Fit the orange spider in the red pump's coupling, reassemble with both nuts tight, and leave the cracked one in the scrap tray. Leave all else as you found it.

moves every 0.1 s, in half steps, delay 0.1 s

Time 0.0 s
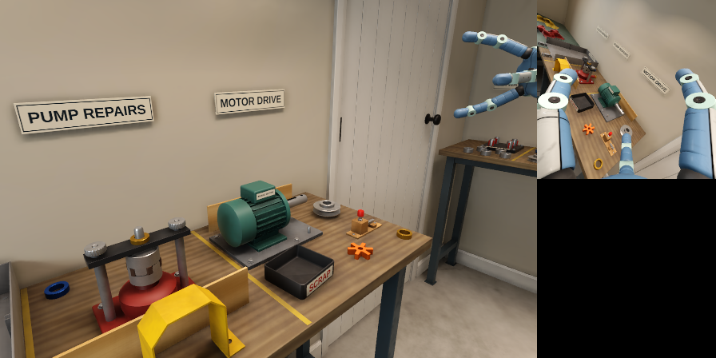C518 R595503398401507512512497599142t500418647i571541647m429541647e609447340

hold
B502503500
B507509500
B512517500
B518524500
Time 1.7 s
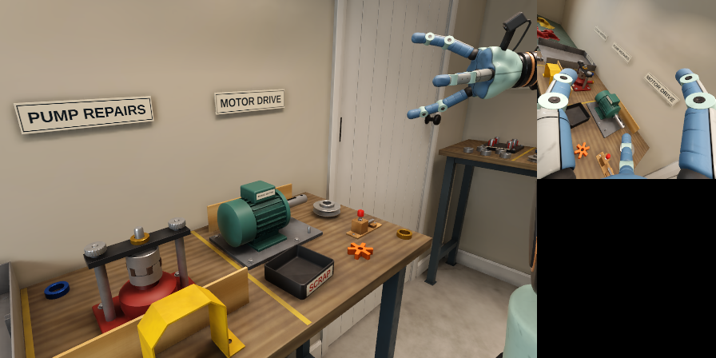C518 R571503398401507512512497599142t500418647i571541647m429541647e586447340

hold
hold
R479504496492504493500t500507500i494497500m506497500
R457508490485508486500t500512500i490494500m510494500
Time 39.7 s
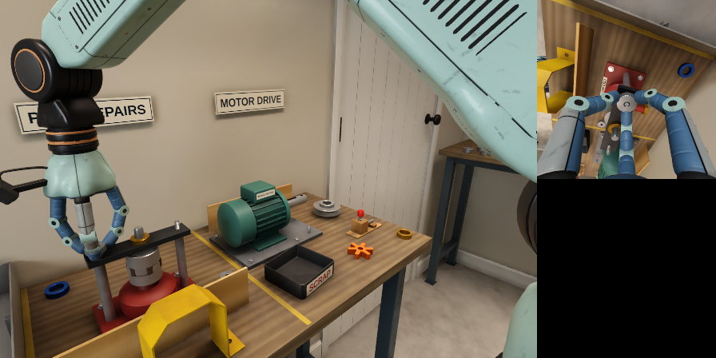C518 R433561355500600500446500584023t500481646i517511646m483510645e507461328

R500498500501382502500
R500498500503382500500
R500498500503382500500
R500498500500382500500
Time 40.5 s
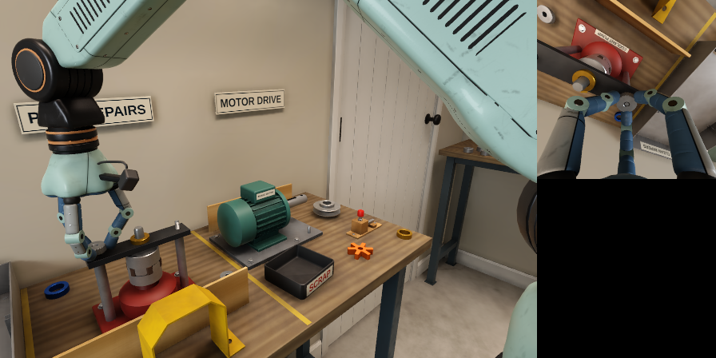C518 R433561355500600500430499429023t500481646i517511646m483510645e507461328

R502498499503384500500
R502498499501384502500t500513494i485490492m516492492
R502498499501380502500t500505498i495496498m506497498
R502498499501398502500t500499500i501501500m499501500
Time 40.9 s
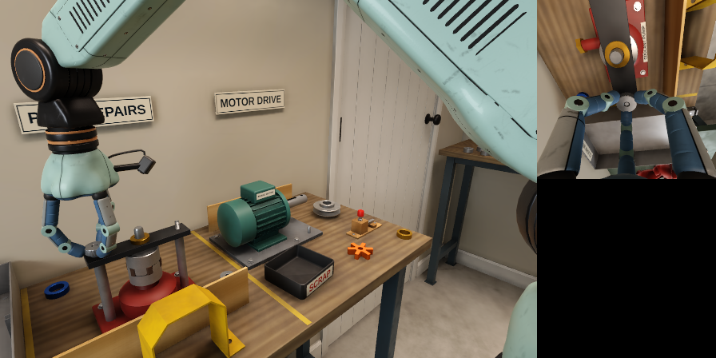C518 R433561355500600500500500400023t500481646i517511646m483510645e507461328

R500498500500482500500t500497500i503502500m498502500
R500500500499570498500t500497500m498502500
R500500500499608498500i502501500
R500500500499616498500
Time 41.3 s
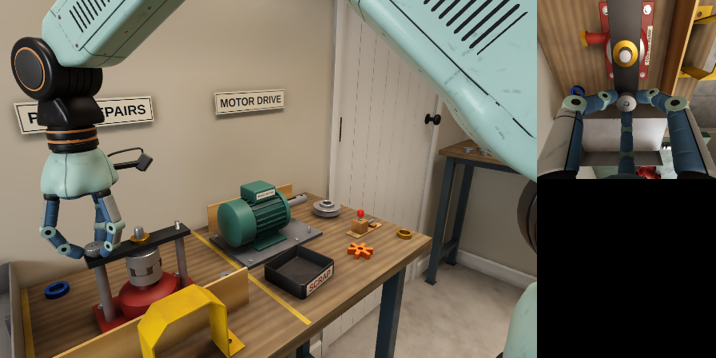C518 R433561355500600500505500400030t500477646i519512646m480512646e507461328

R500500500499618498500t500499500i501500500m499500500
R500500500499618498500t500499500i502500500m498501500
R500500500500618500500t500498500
R500500500498616501500
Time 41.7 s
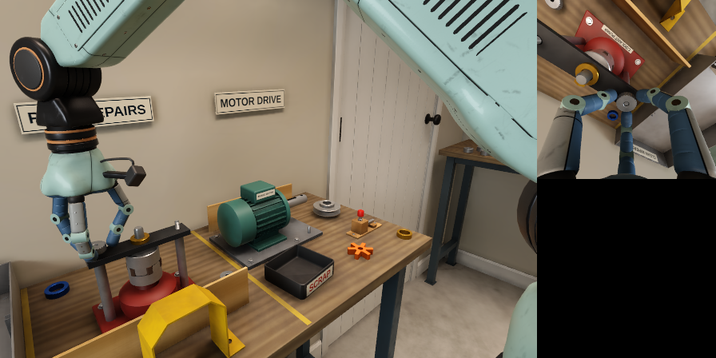C518 R433561355500600500425500434033t500476646i521513646m479512646e507461328

R500500500497616500500
R500500500499620498500
R500500500499620498500
R500500500498616501500
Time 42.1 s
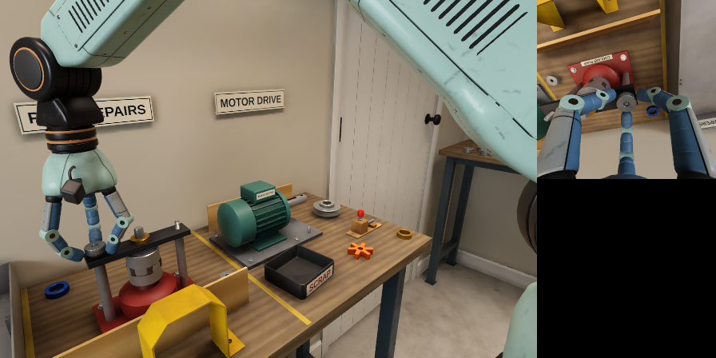C518 R433561355500600500401500517035t500474646i522513646m478513646e507461328

R500500500498618501500
R500500500499618498500
R500500500499618498500
R500500500497616500500
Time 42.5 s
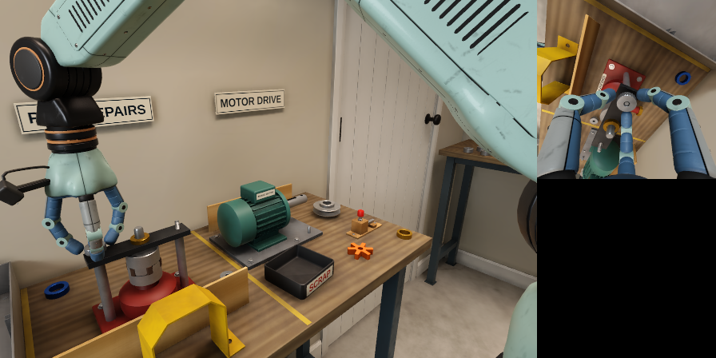C518 R433561355500600500452500588035t500474646i522513646m478513646e507461328

R500500500498616501500
R500500500499618498500
R500500500499618498500
R500500500500618500500
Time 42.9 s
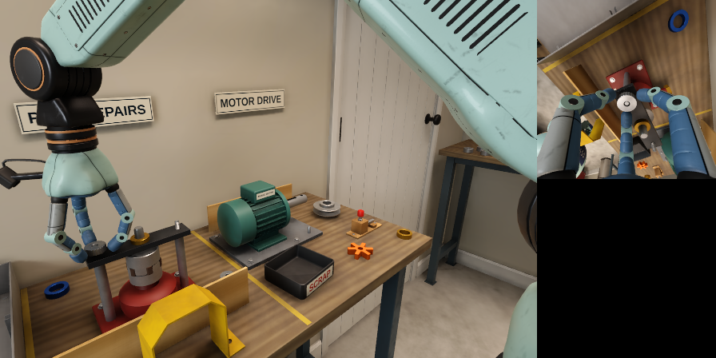C518 R433561355500600500538500592035t500474646i522513646m478513646e507461328

R500500500500618500500
R500500500497618500500t500504500i497498500m503498500
R500500500497618500500
R500500500499610498500t500504500
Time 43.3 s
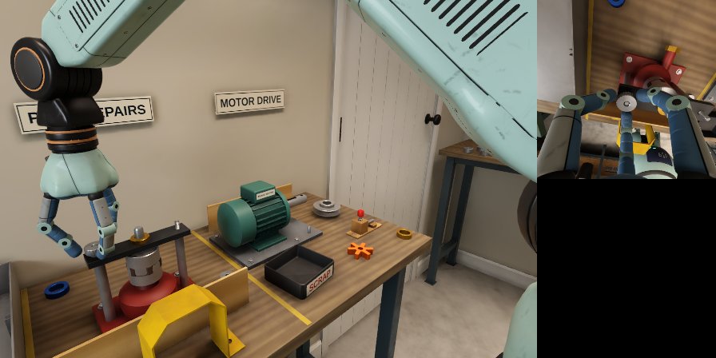C518 R433561355500600500596501528032t500476646i521512646m479512646e507461328

R500500500500568500500t500503500i497498500m503498500
R500500500500514500500t500506498i493496497m507496497
R500500500500454500500t500511495i485492493m514492493
R500500500501406502500t500512494i485492492m514492492
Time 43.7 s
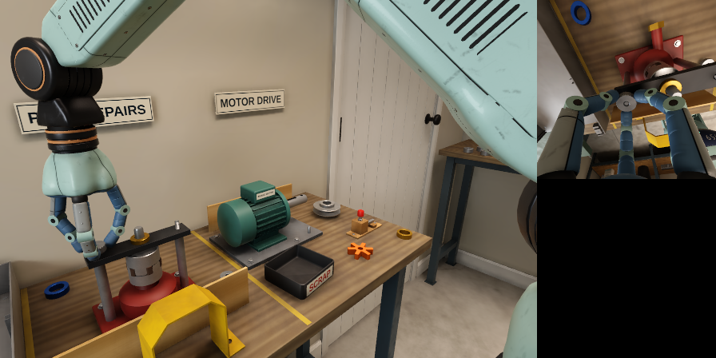C518 R433561355500600500600500494026t500479646i518511646m482510646e507461328

R500500500503386500500t500512494i485491492m515492492
R502498499503382500500t500513494i484489491m517491491
R500498500501382502500t500515493i482488489m519490489
R500498500500382500500i481488488m520490489
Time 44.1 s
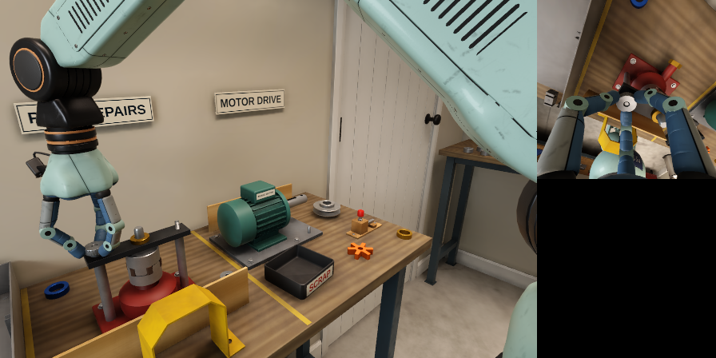C518 R433561355500600500570500571024t500480645i517510646m483510645e507461328

R500498500501380502500i481488488
R500498500501382502500
R500498500503384500500
R500498500503384500500
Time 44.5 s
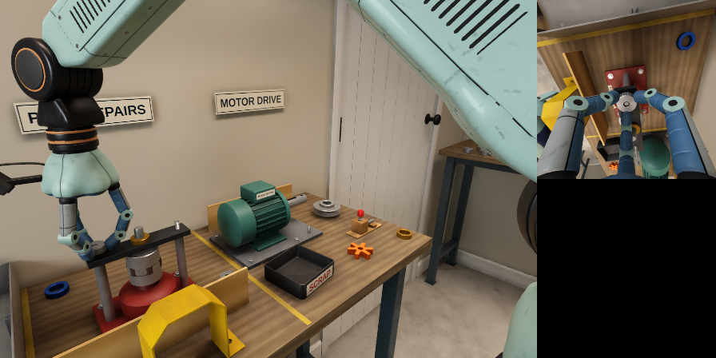C518 R433561355499600500499500600023t500480645i517510645m483510645e507461328

R500498500500382500500
R500498500500382500500
R500498500501382502500
R500498500501380502500
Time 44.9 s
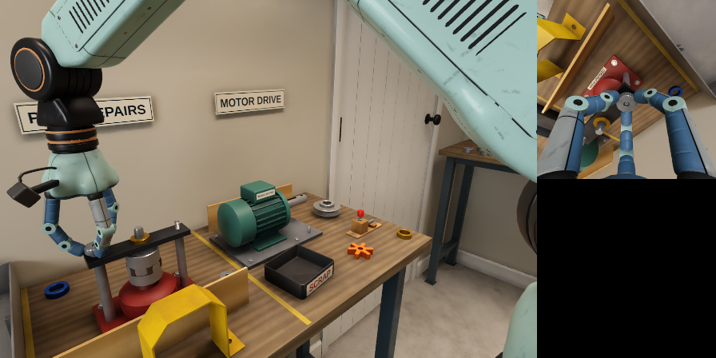C518 R433561355500600500415500553023t500480645i517510645m483510645e507461328

R500498500503382500500
R500498500503382500500
R500498500501382502500
R500498500500382500500
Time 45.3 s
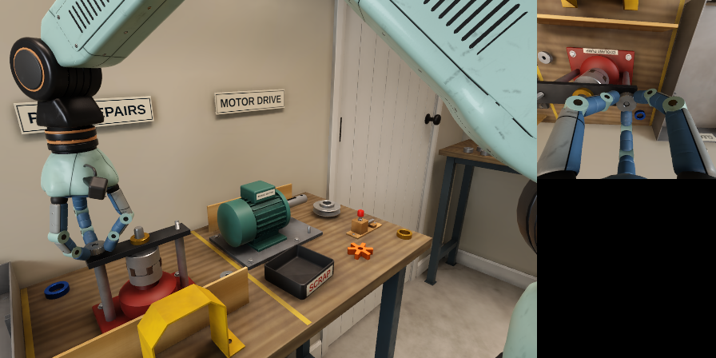C518 R433561355500600500406500467023t500480645i517510645m483510645e507461328

R500498500501382502500
R500498500501382502500
R502498499503382500500
R502498499503382500500t500511495i485490492m515492492
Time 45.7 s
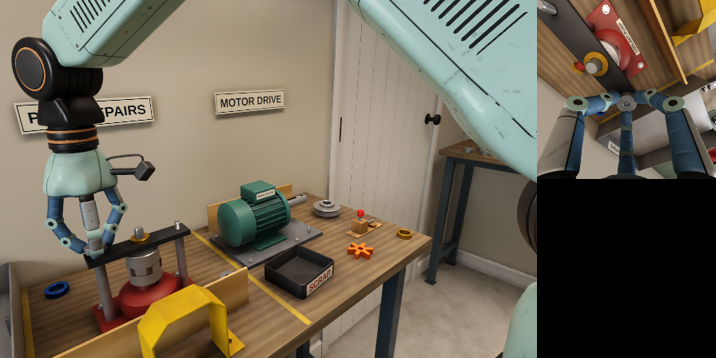C518 R433561355499600500467500406023t500480645i517510645m483510645e507461328

R500498500501382502500t500504499i495497498m505497498
R500498500500390500500t500499500i501501500m499501500
R500500500500434500500t500497500i503502500m498502500
R500500500500476500500m498502500
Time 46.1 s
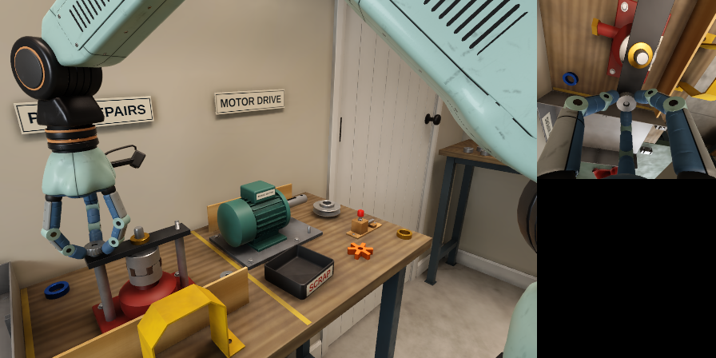C518 R433561355500600500547500412027t500479646i518511646m481510646e507461328

hold
hold
R500500500500550500500t500498500i501500500
R500500500500600500500i502500501m499501501
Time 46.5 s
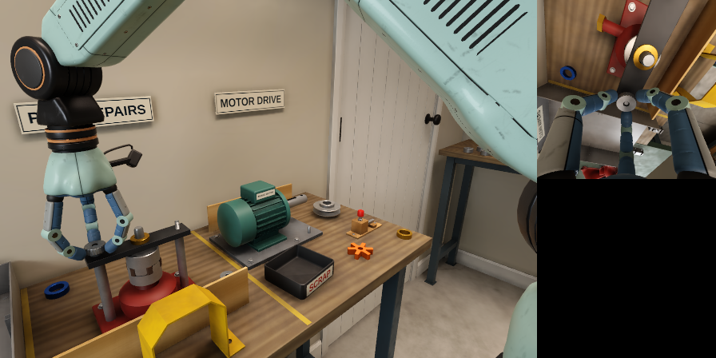C518 R433561355500600500546500411031t500477646i520512646m480512646e507461328

R500500500499616498500t500498501i502501501m498501501
R500500500499616498500
R500500500499620498500
R500500500498616501500t500499500
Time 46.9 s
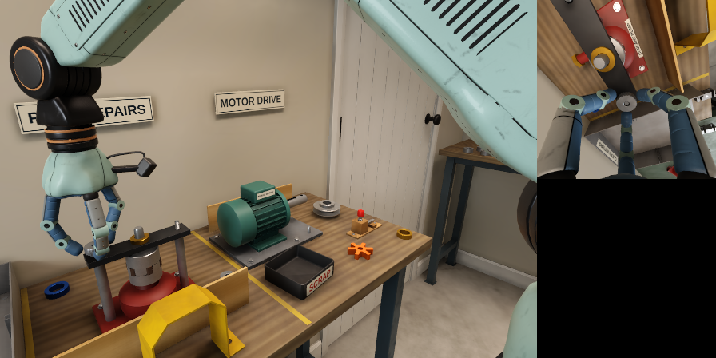C518 R433561355500600500471500404034t500475647i522513646m478512647e507461328

R500500500498618501500
R500500500499620498500
R500500500499616498500
R500502500497618500500
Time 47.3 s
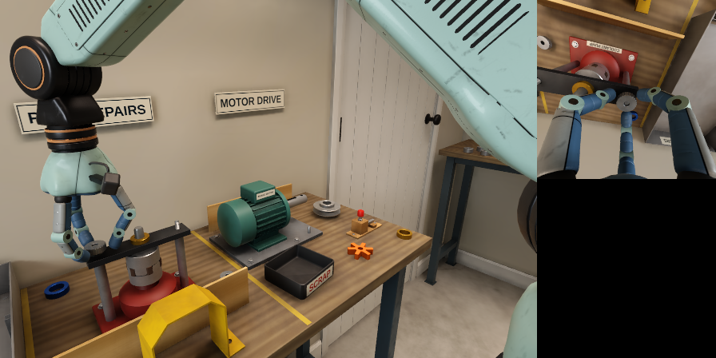C518 R433561355500600500404500473035t500474647i522513647m478513647e507461328

R500500500497618500500
R500500500499616498500
R500500500499616498500
R500500500500620500500
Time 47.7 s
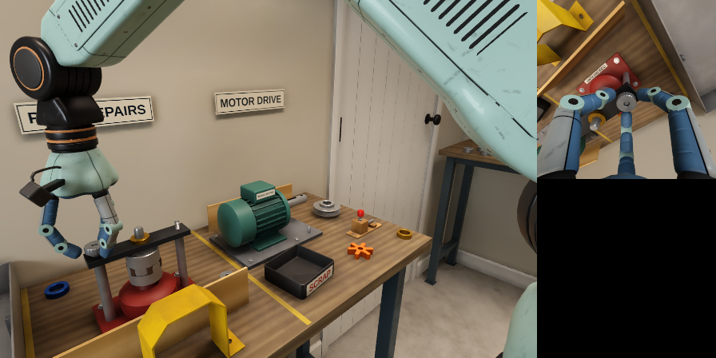C518 R433561355500600500412500548035t500474647i522513647m478513647e507461328

R500500500500618500500
R500500500498616501500
R500500500497616500500
R500500500497616500500
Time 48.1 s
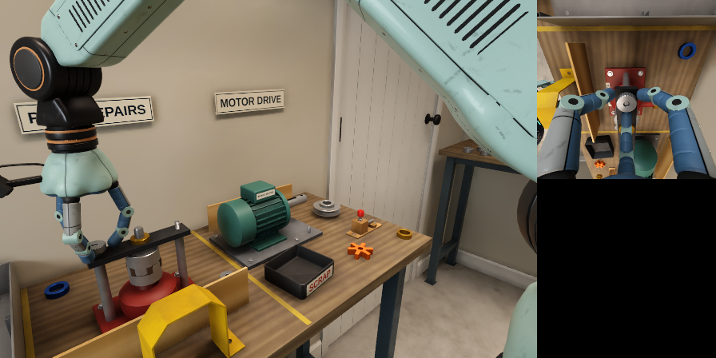C518 R433561355499600500494500600035t500474647i522513647m478513647e507461328

R500500500499618498500
R500500500499618498500
R500500500500616500500
R500500500500618500500t500505500i496497500m504498500
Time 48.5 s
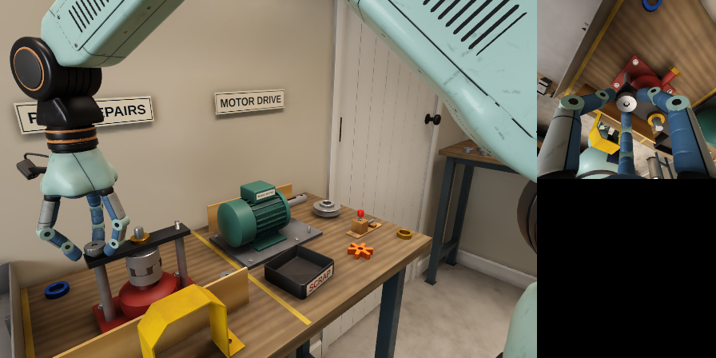C518 R433561355500600500567500575035t500474647i522513647m478513647e507461328

R502500499499618498500
R500500500497608500500t500505500i496497500m505497500
R500500500500568500500t500502499i497498499m503498499
R500500500500516500500t500508496i489494494m511494494
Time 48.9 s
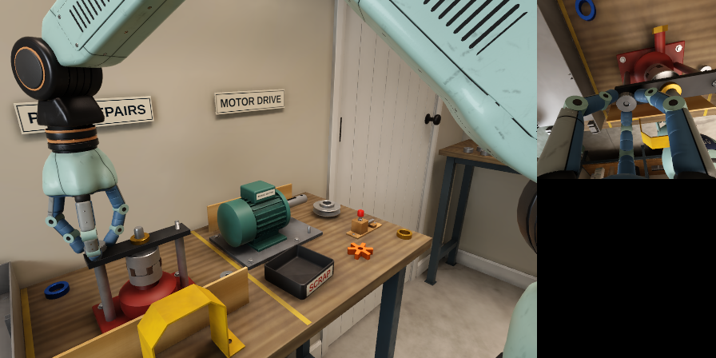C518 R433561355499600500600500491027t500478647i519510647m481511647e507461328

R500500500500454500500t500515493i481490489m519489489
R500498500501406502500t500512495i484492492m515491492
R500498500501384502500t500512495i485491492m515492492
R500498500503382500500t500513494i483489491m518490490
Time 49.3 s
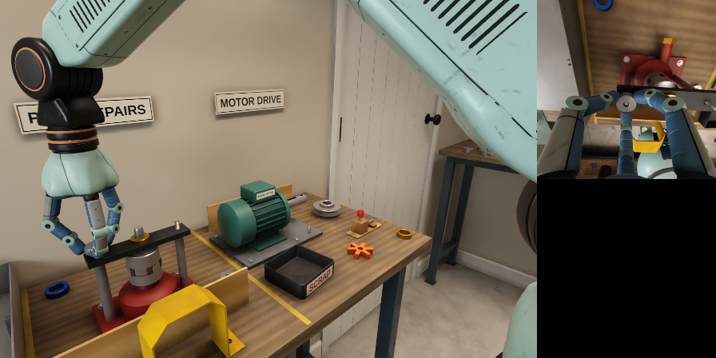C518 R433561355499600500594501533024t500480646i517510646m483509646e507461328

R500498500503380500500t500515493i481488489m520489489
R500498500501382502500t500516492i480488488m521489488
R500498500500382500500
R500498500500384500500
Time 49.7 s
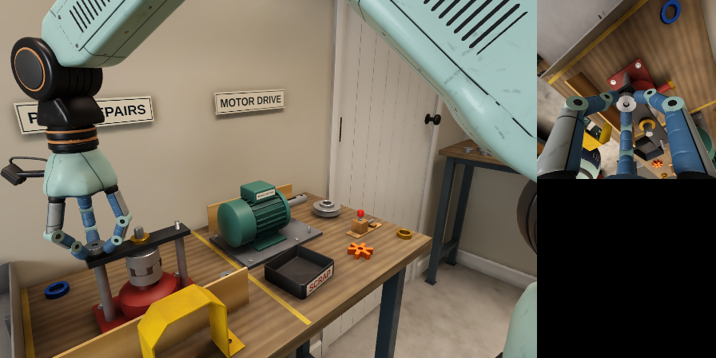C518 R433561355499600500542500591023t500480646i517510646m483509646e507461328

R500498500501382502500
R502498499501382502500
R502498499503384500500
R500498500503382500500
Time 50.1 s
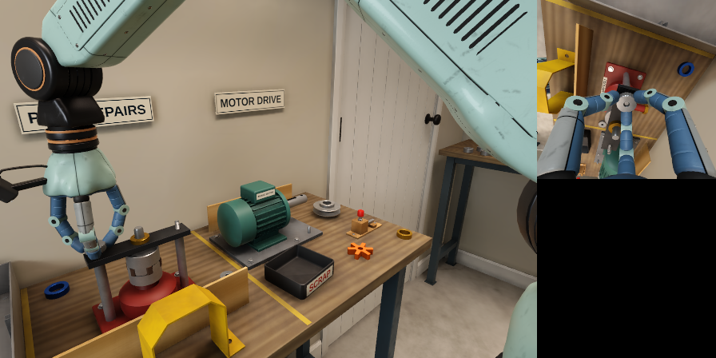C518 R433561355500600500446500584023t500480645i517510646m483510646e507461328

R500498500501382502500
R500498500500382500500
R500498500500384500500
R500498500501382502500
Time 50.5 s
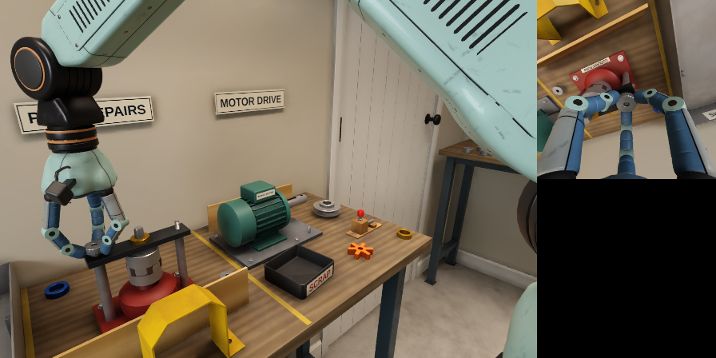C518 R433561355500600500401500511023t500480645i517510646m483510646e507461328

R502498499501380502500
R502498499503382500500
R500498500503384500500
R500498500501382502500t500515493i481487488
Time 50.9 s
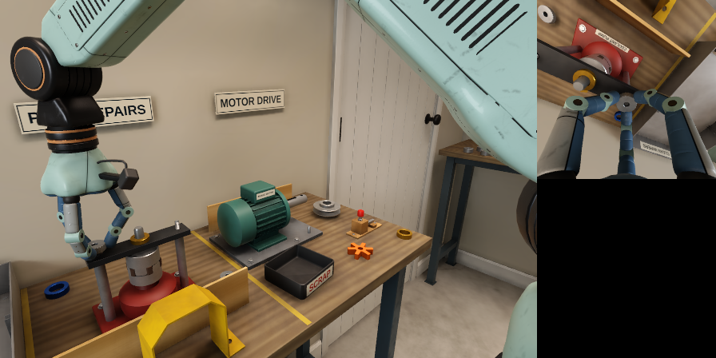C518 R433561355500600500429500430023t500480645i517510646m483510646e507461328

R500498500501380502500
R500498500503382500500t500512495i485490491m516491491
R500498500503384500500t500504499i494497498m506497498
R500498500500398500500t500499500i501501500m499500500
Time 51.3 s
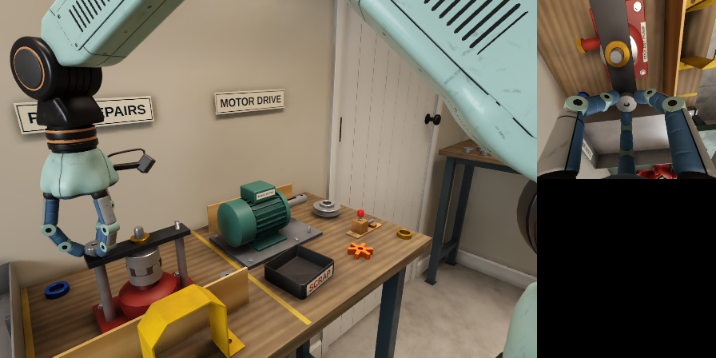C518 R433561355500600500511500401024t500480646i517510646m483510646e507461328

R500498500500480500500t500497500i502502500m497502500
R500500500500570500500i502501499
R502500499499610498500i501501500
R500500500497616500500
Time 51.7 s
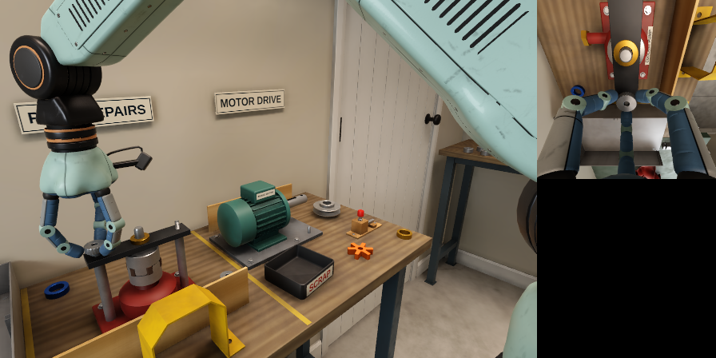C518 R433560355500600500504500400030t500477646i519512646m480511646e507461327

R500500500497616500500i502501500m499501500
R500500500499618498500t500499500i502501500m498501500
R500500500499618498500t500498500
R500500500499616498500t500498501i502500501m498501501
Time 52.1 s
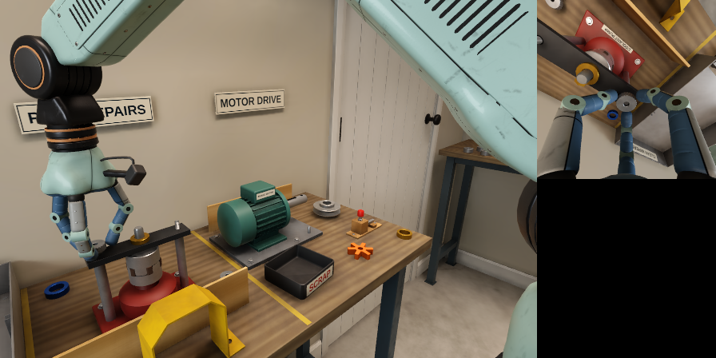C518 R433560355500600500425500434033t500476646i521513646m479512646e507461328

R500500500499618498500
R500500500500618500500
R500500500500618500500
R500500500497618500500
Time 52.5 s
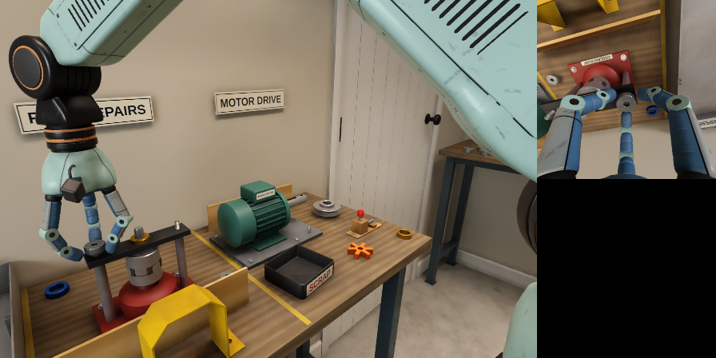C518 R433560355500600500402500517036t500475647i523513647m477513647e507461327

R500500500497618500500
R501500502499618498500
R500500500500618500500
R500500500500618500500
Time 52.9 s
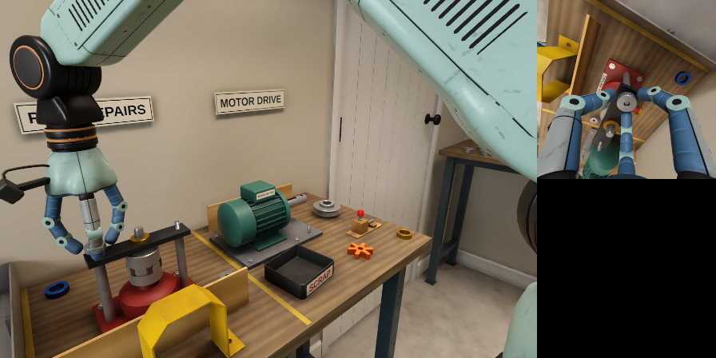C518 R433560355500600500442500581036t500475647i523513647m477513647e507461328

R500500500497618500500
R500500500497616500500
R500500500500616500500
R500500500500620500500
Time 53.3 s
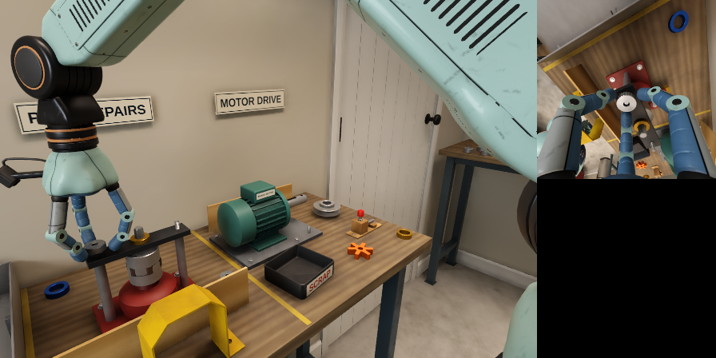C518 R433560355500600500538500592036t500475647i523513647m477513647e507461328

R500500500499616498500
R500500500497618500500t500506500i495498500m505497500
R500500500500618500500
R500500500499610498500i495497500m505497500
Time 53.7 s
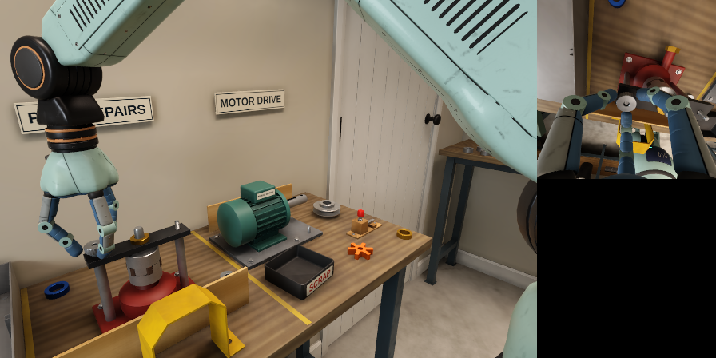C518 R433560355500600500592501539034t500476647i522512647m478513647e507461328

R500500500499566498500t500503498i496498498m504498498
R500500500500524500500t500510495i488493494m511494494
Rt500514493i484491490m516491490
Rt500514493i483490490m517490490
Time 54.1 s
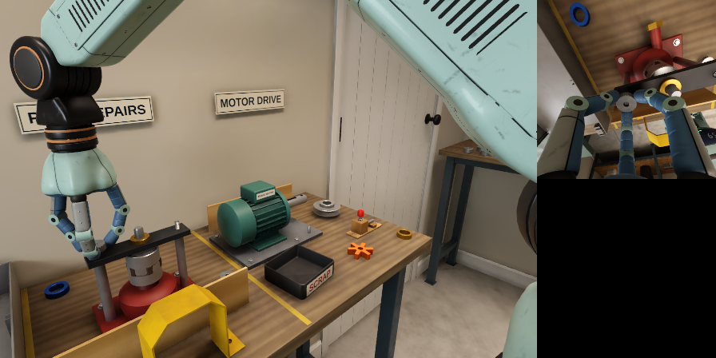C518 R433561355500600500599500486025t500480646i518510646m483511646e507461328

Ri483490490m516489490
Rt500511495i486492493m513491493
R502496499
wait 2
R500496500500450500500t500514494i483491491m516490491
R500496500501400502500t500512495i486493493m513492493
R502496499501384502500t500513494i484491491m515491491
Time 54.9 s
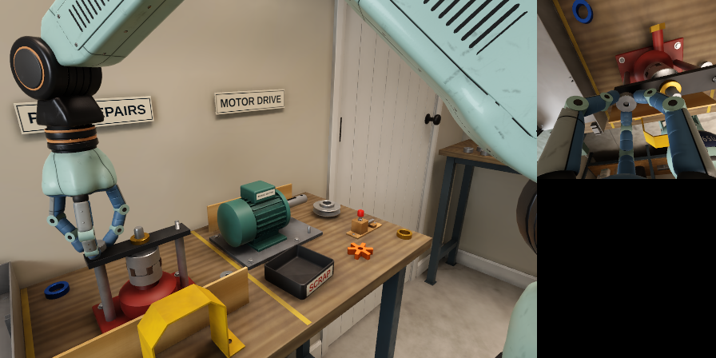C518 R433561355500600500600500502024t500480646i517510646m483510646e507461328

R502496499501384502500t500515493i482489490m518489490
R502496499503382500500t500517492i480488488m520488488
R502496499503382500500
R502496499500384500500
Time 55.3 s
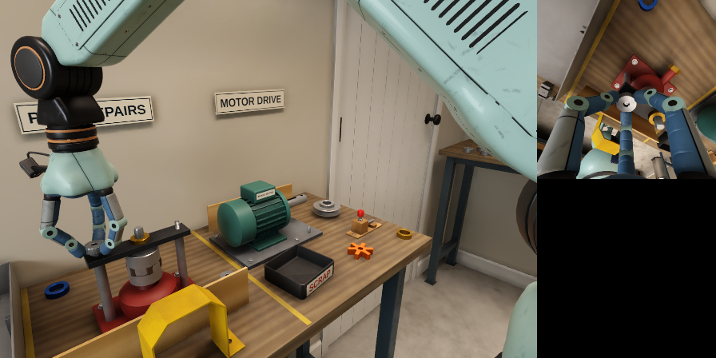C518 R433561355499600500561500579023t500480646i517510646m483510646e507461327

R500496500500382500500
R500496500501380502500
R502496499501380502500
R502496499503382500500
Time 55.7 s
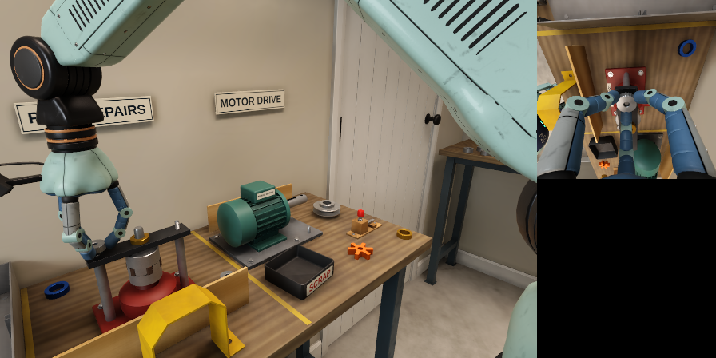C518 R433561355499600500477500597023t500481646i517510646m483510646e507461328

R500496500503382500500
R500496500501382502500
R500496500500382500500
R500496500503382500500i481487488
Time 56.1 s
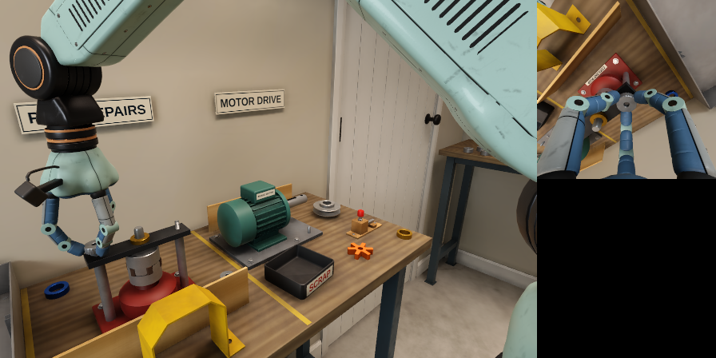C518 R433560355499600500410499543023t500481646i517511646m483510646e507461328

R500496500501382502500
R502496499501382502500
R500496500501382502500
R500496500503382500500
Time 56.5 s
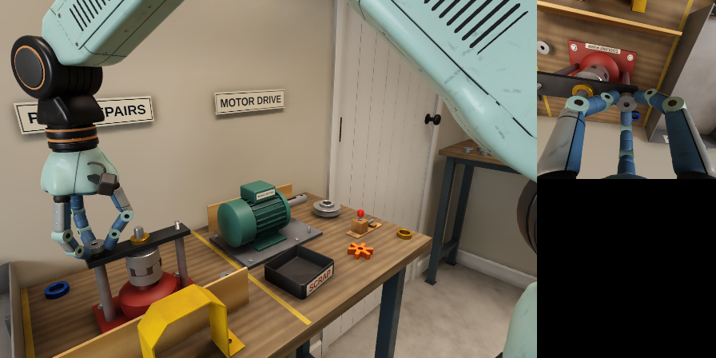C518 R433560355499600500410499456023t500481646i517510646m483510646e507461328

R502496499503384500500
R502496499501382502500
R500496500500382500500t500512494i485490492m516491492
R500496500503382500500t500504499i495496498m506497498
